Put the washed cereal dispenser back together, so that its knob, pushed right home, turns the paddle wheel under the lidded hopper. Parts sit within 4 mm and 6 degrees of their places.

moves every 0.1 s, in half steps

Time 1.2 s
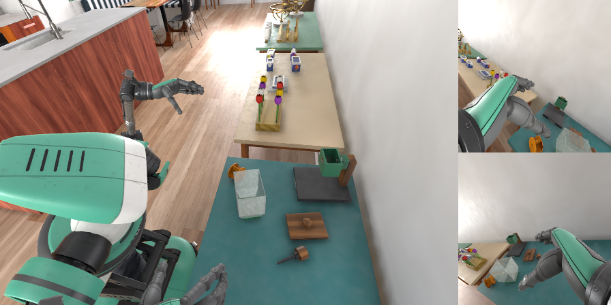C544 R474610288524546586597481483096t515488623i521606624m504606625r487607622l472604602e414671223 L459605427576544453438528427096t515512623i521394624m504394625r487393622l472396602e374667454

hold
R498492500e492490497 L498494500e492494497
R494478501500500498500e475472490 L494480501500500498500e477480492
R492462501e461450489 L492464503e463460489
R492450501e457436492 L486448503500500496500e444438483
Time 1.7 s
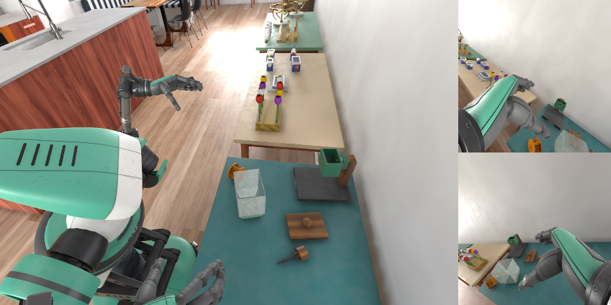C544 R473605288524546586597480483096t515488623i521606624m504606625r487607622l472604602e410665221 L458600427577543453438529427096t515512623i521394624m504394625r487393622l472396602e370663453

R494440501e459424494 L472426506497500494500e449432486
R498444500e464430497 L463420509497500490500e465444495
R500450500e468436499 L461422509497500490500e482454502
R502456502500500500500e470442501 L467432509499500490500e486462503
R502458500e472446502 L468436507499500492500e488462503
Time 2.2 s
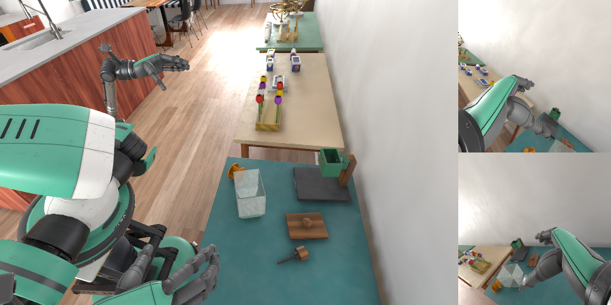C544 R472591288524546586597480483096t515488623i521606624m504606625r487607622l472604602e402648221 L449580429580536452441532426096t515512623i521394624m504394625r487393622l472396602e362649452

R502456500e472444502 L466436507499500490500e488462503
R502454500e474442502 L464434507497500492500e486460503
R502458500e474444502 L466438507497500492500e486462501
R502460500e474444502 L468438507497500492500e488460501
R504464498e472444500 L472442506499500492500e488464501
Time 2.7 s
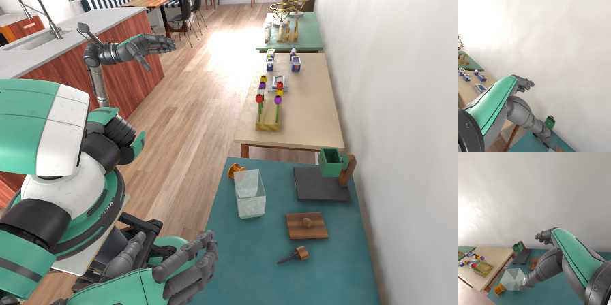C544 R473580288524546586597480483096t515488623i521606624m504606625r487607622l472604602e395633221 L441564431582530451443535426096t515512623i521394624m504394625r487393622l472396602e358639452

R506472497500502502500e472448500 L476452504499500494500e488470499
R506486497e474462500 L486472503e492482495
R504498500500500502500e484480499
hold
hold
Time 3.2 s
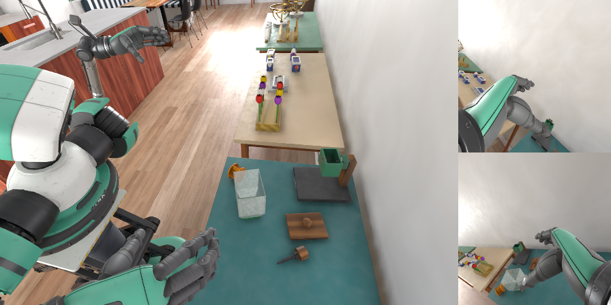C544 R474578288523546586597482483096t515488623i521606624m504606625r487607622l472604602e390626221 L438559431583528451444536426096t515512623i521394624m504394625r487393622l472396602e357635452

hold
hold
hold
B503505501
B509516503
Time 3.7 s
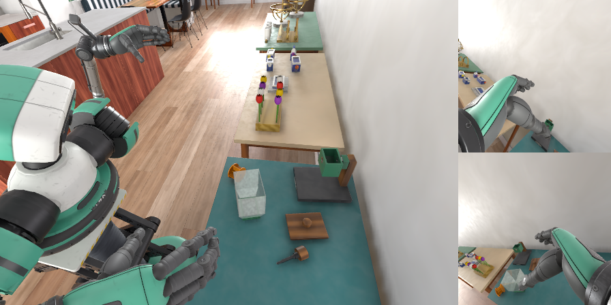C544 R474578288524546586597481483096t515488623i521606624m504606625r487607622l472604602e391626222 L438558432583528452444537426096t515512623i521394624m504394625r487393622l472396602e357635452

B518529505
L509504511498500500500 B524540506
B530548508
B532554509
B534556509
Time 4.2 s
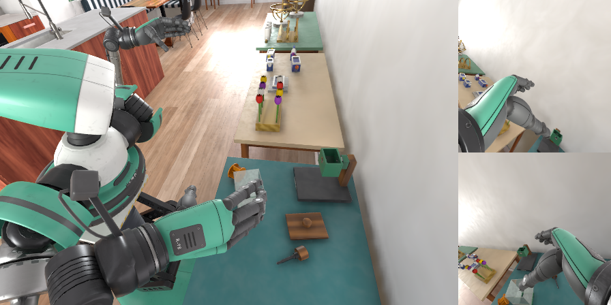C544 R492578308522546586597482486096t515488623i521606624m504606625r487607622l472604602e410626239 L453559451584528453446536424096t515512623i521394624m504394625r487393622l472396602e371635469

R500498500 B533555508
B530550508
B526543507
B520533506
B513521504
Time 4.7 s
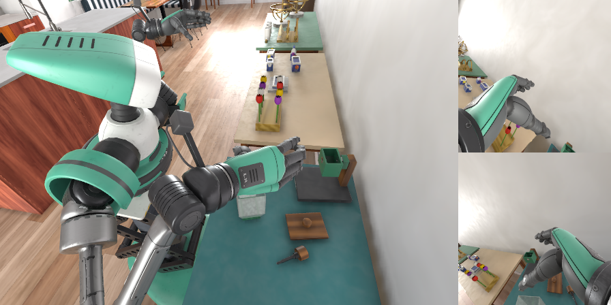C544 R513578334519546586598482488096t515488623i521606624m504606625r487607622l472604602e432625261 L470559475585528455448536422096t515512623i521394624m504394625r487393622l472396602e387635490

hold
hold
hold
hold
hold
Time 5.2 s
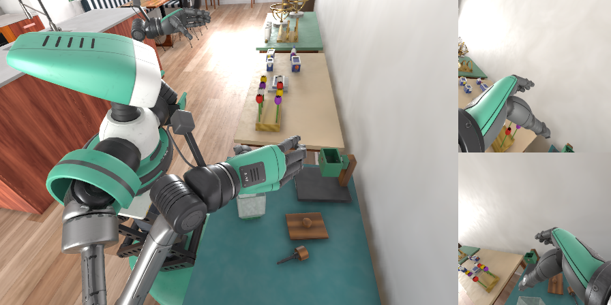C544 R513578333519546587598482488096t515488623i521606624m504606625r487607622l472604602e434625263 L470559475585528456448536423096t515512623i521394624m504394625r487393622l472396602e388635491

hold
hold
hold
hold
hold
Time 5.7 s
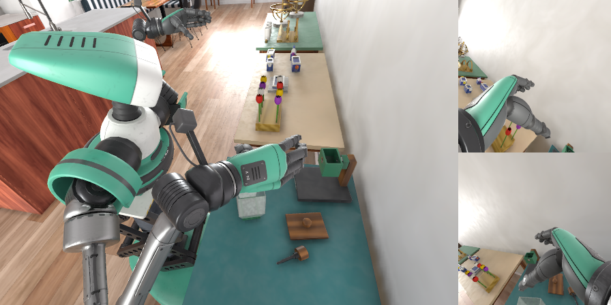C544 R513578334519546587598482488096t515488623i521606624m504606625r487607622l472604602e434625263 L470559475585528456448536422096t515512623i521394624m504394625r487393622l472396602e388635491

hold
L502500500502500500500
L505500494508502503500
L513502483517506509500
L524504474529510514500
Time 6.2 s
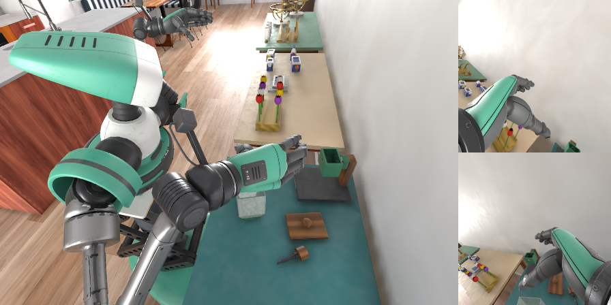C544 R513578334519546587598482488096t515488623i521606624m504606625r487607622l472604602e434625263 L472559473583534456445540427096t515512623i521394624m504394625r487393622l472396602e388633493

L533508463542516518500e509450529
L542514454554522521500e513438533
L547522444564528525500e530428542
L551530435571536526500e544422544
L554538431577544527500e554418545
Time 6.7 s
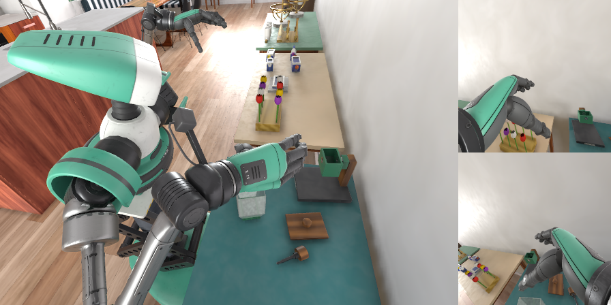C544 R513577334519546587598481488096t515488623i521606624m504606625r487607622l472604602e433625263 L481565462565567464424554463096t515512623i521394624m504394625r487393622l472396602e394617502

L556550427581554527500e570418542
L554556423583564527500e590420540
L548566424578574523500e603434531
L542572424574582520500e614446522
L538576426566590516500e622466516
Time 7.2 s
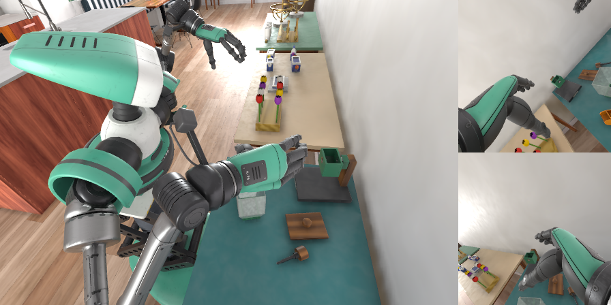C544 R513578334519546587598482488096t515488623i521606624m504606625r487607622l472604602e434626263 L493584442532595497421529554096t515512623i521394624m504394625r487393622l472396602e417599511

L530578427555596513500e625482505
L524580430545598510500e622504497
L516578432533598507500
L511576437520598504500e605534483
Re506504501 L505570441510592501500e592548478
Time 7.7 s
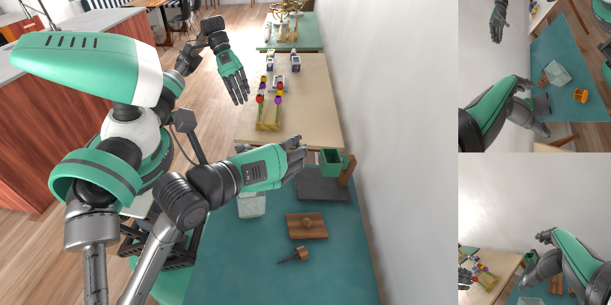C544 R513578334519546587598482488096t515488623i521606624m504606625r487607622l472604602e434625263 L497604426526596503491500600096t515512623i521394624m504394625r487393622l472396602e448600510

L499564446500584500500e580560473
L496554450492576499500e564564472
L492550457488566499500e548562474
L491544465486554497500e536558475
L493532470486544497500e526552478
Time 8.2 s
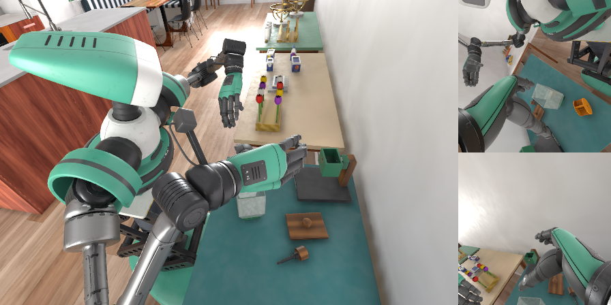C544 R513578334519546587598482488096t515488623i521606624m504606625r487607622l472604602e434626263 L495617414523595480548507588096t515512623i521394624m504394625r487393622l472396602e464616503

L494524476486532499500e518542480
L495514484490522499500
L495508492494512501500
L498502498
L500500500500500500500
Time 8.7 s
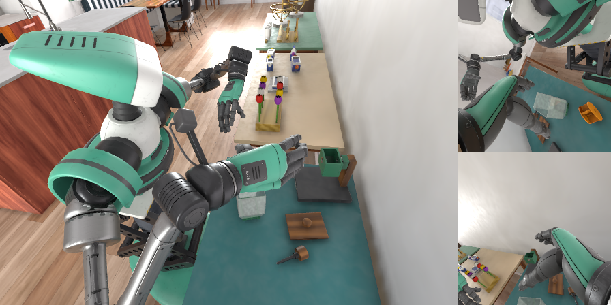C544 R513578334519546587598482488096t515488623i521606624m504606625r487607622l472604602e434626263 L494619410519594471560513579096t515512623i521394624m504394625r487393622l472396602e466622500

L500500500
hold
hold
Lm500503500
Li498500500m500520498r500513502l500503502
Li496500500m500547483r501546492l502524507
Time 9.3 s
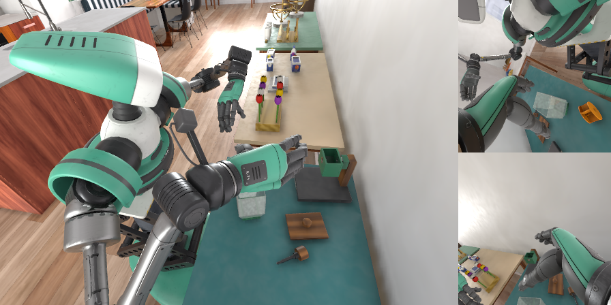C544 R513578334519546587598482488096t515488623i521606624m504606625r487607622l472604602e434626263 L494619410520594471560512579095t515512623i520394624m504409624r488403623l472398604e466622500

Li495500500m502554459r502560468l506556494
Lm503537455r502547450l507559464
Li498500500m502513470r502518457l504535454
Lr501503478l501507469
Lm500500496l500499487
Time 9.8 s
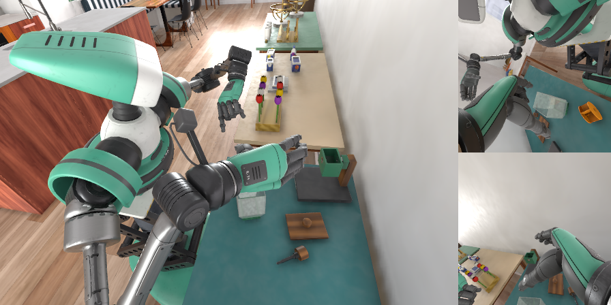C544 R513578334519546587598482488096t515488623i521606624m504606625r487607622l472604602e434626263 L494619410520594471560512579072t515512623i515395624m506456576r490460569l478462565e466622501

L500498500t500499500i500501500r500500497
L500482500t500494502i500507502
L498458500t500489501i500512501
L498448500t500485501i500515501
L498456500i500511500
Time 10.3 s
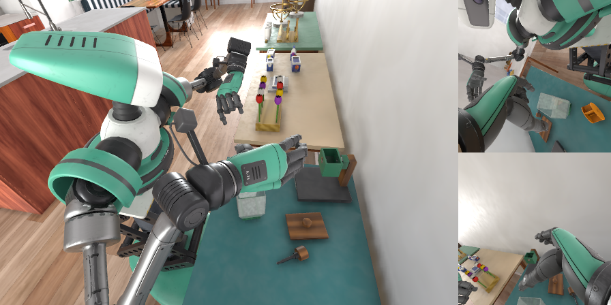C544 R513578334519546587598482488096t515488623i521606624m504606625r487607622l472604602e434626263 L494612410520594471559512579050t515498625i515410626m506456574r490460566l479461560e470621498

L500494500t500490500i500511500
L500542500t500489500i500511500
L500582500t500489500i500511500
L500604500t500490500i500512500e439510533
L500612500t500491500i500512500
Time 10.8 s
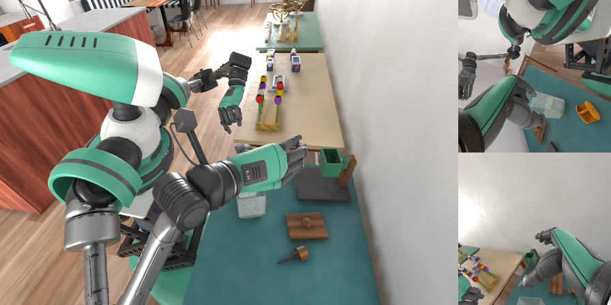C544 R513578334519546587598482488096t515488623i521606624m504606625r487607622l472604602e434626263 L494627410519594471560512579026t515483625i515428626m506456574r490460566l479461560e464623502

L500614500t500491500i500506500
L500612500i500503500
L500612502t500489497i501514496m500500499r500500498l500499498
L500606502t500498500i500502500m500501500r500500499l500500499e471498511
L500598502t500495499i500504499
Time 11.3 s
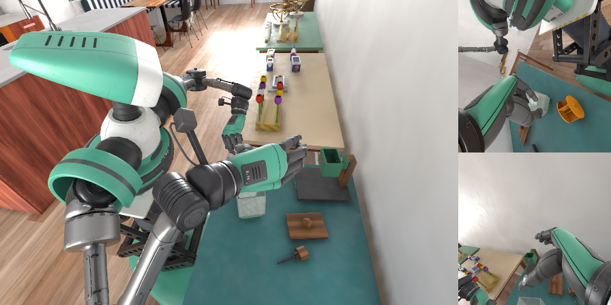C544 R513578334519546587598482488096t515488623i521606624m504606625r487607622l472604602e434626263 L494655410519594470560513579010t515472624i516438625m506457574r490460565l478461559e452624506

L500578500502500498500t501484496i502513496m500500498r500500498l501500498
L500558500t500500501i499496501m500499500r500500501l501500501
L500532500m500500501
Lt499509502
hold
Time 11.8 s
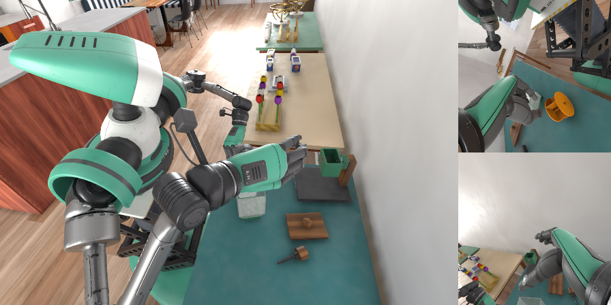C544 R513578334519546587598482488096t515488623i521606624m504606625r487607622l472604602e434626263 L494666410520594471560512579011t515472624i515434626m506457574r490460566l479461560e450626506

Li500499500
hold
L498504500
L496522502
L494538505
L496542504
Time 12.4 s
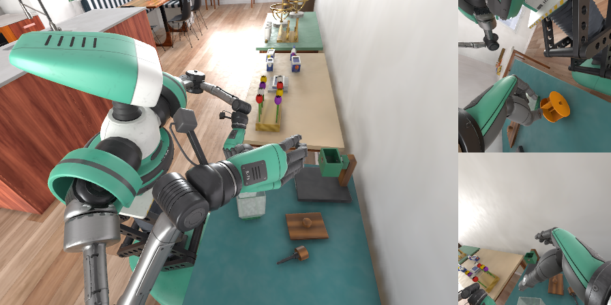C544 R513578334519546587598482488096t515488623i521606624m504606625r487607622l472604602e434626263 L493671411520594471560512579011t515472624i515434626m506457574r490460566l479461560e449626507

L496538504
L498532502
L498530500500500502500
L500526500
L500520500
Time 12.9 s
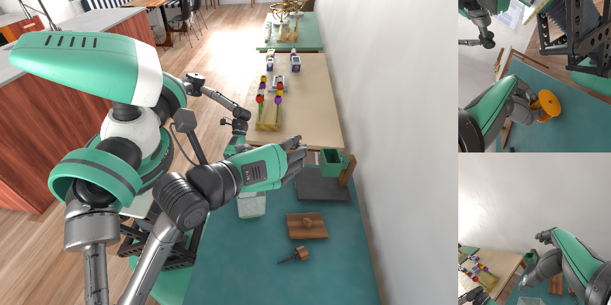C544 R513578334519546587598482488096t515488623i521606624m504606625r487607622l472604602e434626263 L493678411519594471560513579011t515472624i515434626m506457574r490460566l479461560e448629506

L500510500
L498504500
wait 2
Lt500499500i500501500
Lt500495500i500505500
Li500505500
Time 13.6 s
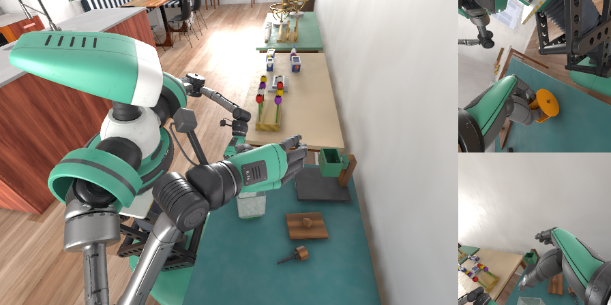C544 R513578334519546587598482488096t515488623i521606624m504606625r487607622l472604602e434626263 L493679411519594471560513579009t515471624i515436626m506457574r490460566l479461560e448630506

Lt500496500i500506500
Lt500496500i501506500
Lt500496500i501506500
Lt500496500i501506500
Lt500496500i501506499
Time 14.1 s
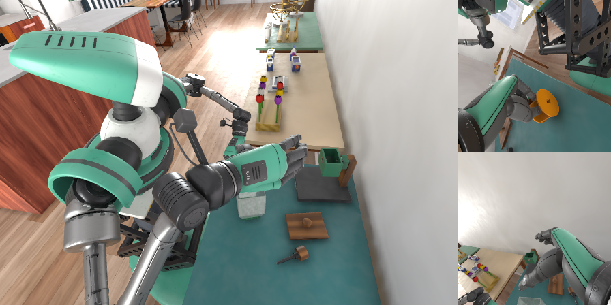C544 R513578334519546587598482488096t515488623i521606624m504606625r487607622l472604602e434626263 L493679411519594471560513579000t515464624i516445626m506457574r490460566l479461560e448630506

L500498500t500496500
L508482497t500499500i500502500
L522460496t501495498i501505498m500500499r500500499l500500499
L543440492498494500500t501491496i502510496m500500497r500500497l500500497
L561428489498488500500t501489496i502512496l501500497
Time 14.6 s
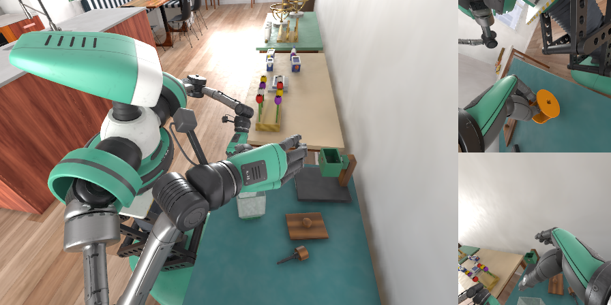C544 R513578334519546587598482488096t515488623i521606624m504606625r487607622l472604602e434626263 L497673411519594471559513580000t515462624i517448625m506457573r490460565l479461559e451631504

L577424483500482500500i501511496m500500497r500500497l501500497
L583426483500478500500m500500497r500500497l501499497
L587430482500476500500m500500497r500500497
L587432482500478498500m500500497r500500497l500500498
L591434482500478498500m500500497r500500497l500500498
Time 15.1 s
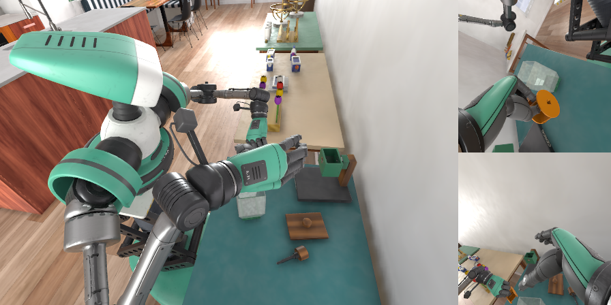C544 R513578334519546587598482488096t515488623i521606624m504606625r487607622l472604602e434626263 L518655406524594475544513589000t515462624i517449625m506457568r490460560l479460554e465637495

L591438482500476498500
L593440482500476500500m500500497r500499498l500499498
L593442482500478500500
L595444482500478498500
L597448480500476498500m500499498r499499499l500499499
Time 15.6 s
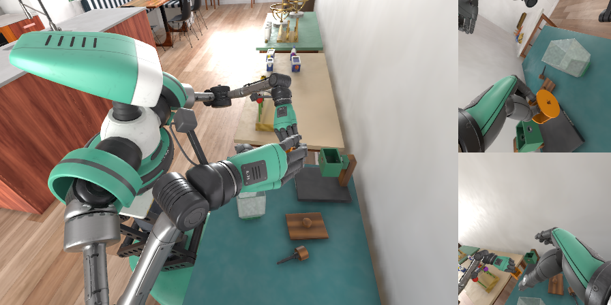C544 R513578334519546587598482488096t515488623i521606624m504606625r487607622l472604602e434626263 L542640402528594480525513596000t515462624i517449625m506457564r490459557l479460552e482635481

L599450479500476498500
L601456481500476498500
L603464481500478498500t502489496m500499500r500498499e547456444
L603474481500478498500
L591492484502482498500
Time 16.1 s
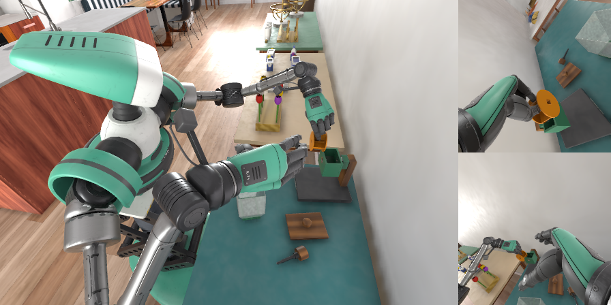C544 R513578334519546587598482488096t515488623i521606624m504606625r487607622l472604602e434626263 L568630397531594486506512599000t515462624i517449625m506455563r490457556l478459551e495624466

L573510488500488496500
L548526494500494496500
L526536498
L510528499
L504514502
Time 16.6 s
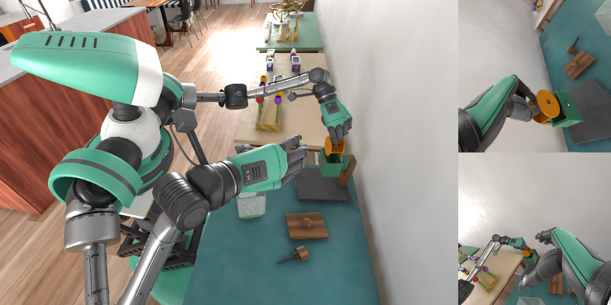C544 R513578334519546587598482488096t515488623i521606624m504606625r487607622l472604602e434626263 L579635395533594488501512599000t515462624i517449625m506455563r490457556l478459551e498623459

hold
hold
L498500500
L498502498502500496500
L497502494501498494500
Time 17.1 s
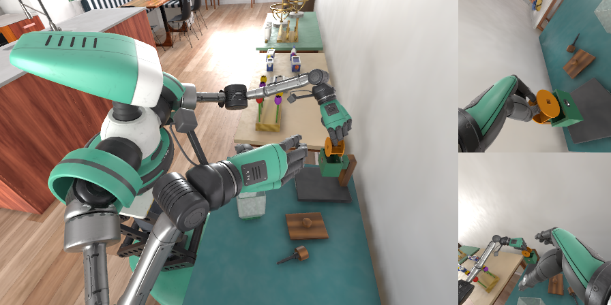C544 R513578334519546587598482488096t515488623i521606624m504606625r487607622l472604602e434626263 L579636395535593489501512599000t515462624i517449625m506455563r490457556l478459551e498623459

L497506494501498494500
L498508496
L498510500
L498510500
L500512500
